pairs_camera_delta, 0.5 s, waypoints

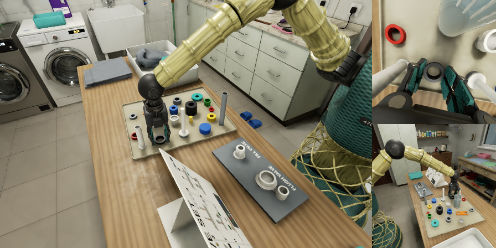R -106 51 809, 3 74 67, 97 -19 17, 46. Camera 612, -3 -74 -67

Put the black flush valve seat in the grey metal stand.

position x=+4 y=-9 z=-11 grip=-10
